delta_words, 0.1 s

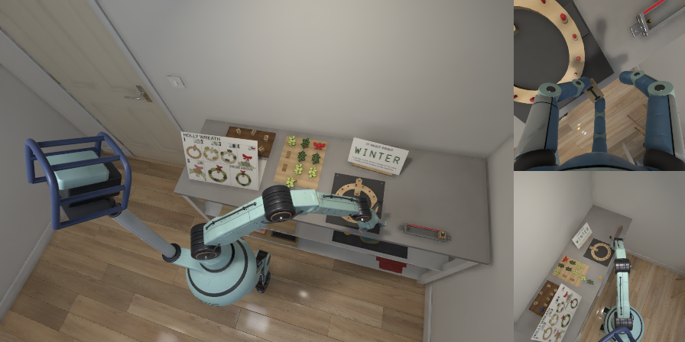R 292 1328 408, 33 94 6, 21 -1 -98, 43, tips 0 -24 146, 36 21 147, -19 12 146. Base. Camera 2266, -15 87 47, 99 17 0

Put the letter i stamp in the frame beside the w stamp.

R right 0 close 15t500507498i500500500m507491496 B500470501
